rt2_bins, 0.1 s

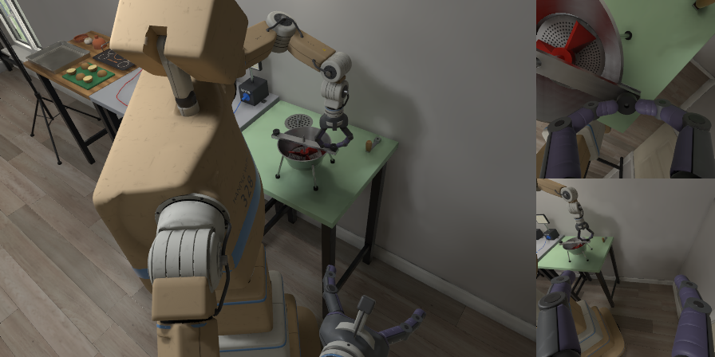R 301 -302 465, 44 80 -41, 84 -53 -12, 126, tips 0 -74 146, 0 74 147. L 348 421 150, -1 0 -100, 100 -6 -1, 19, tips 0 19 130, 0 -16 131. Base. Camera 185 -606 1046, -5 71 -70, 99 -3 -10

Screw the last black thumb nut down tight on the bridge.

0 128 128 128 128 128 128 0 128 128 128 128 128 128 128 128 128 128 129 97 246 128 128 128 128 128 128 128 128 128
